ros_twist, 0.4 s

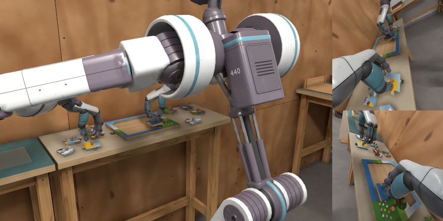R 543 -30 61, 3 6 -100, 68 73 6, 0, tips 21 46 154, 34 64 155, 10 69 155. L 522 299 58, 1 -3 -100, -42 91 -3, 34, tips 21 -31 154, 34 -85 154, 9 -85 154. Base. Camera -664 704 552, 79 -53 -31, -56 -83 -1

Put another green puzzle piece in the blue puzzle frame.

right_twist: {linear: {x: 0.002, y: 0.000, z: -0.025}, angular: {x: 0.01, y: 0.00, z: 0.00}}
right_gripper: {position: 0.000}
right_thumb: {thumb_x: 0.005, thumb_y: -0.001, thumb_z: -0.001}
right_index: {index_x: 0.000, index_y: 0.000, index_z: 0.000}
right_middle: {middle_x: 0.000, middle_y: 0.000, middle_z: 0.000}
left_twist: {linear: {x: 0.000, y: 0.000, z: 0.000}, angular: {x: 0.00, y: 0.00, z: 0.00}}
left_gripper: {position: 0.033}
left_thumb: {thumb_x: 0.000, thumb_y: 0.000, thumb_z: 0.000}
left_index: {index_x: 0.000, index_y: 0.000, index_z: 0.000}
left_middle: {middle_x: 0.000, middle_y: 0.000, middle_z: 0.000}
cmd_vel: {linear: {x: 0.000, y: 0.000}, angular: {z: 0.000}}
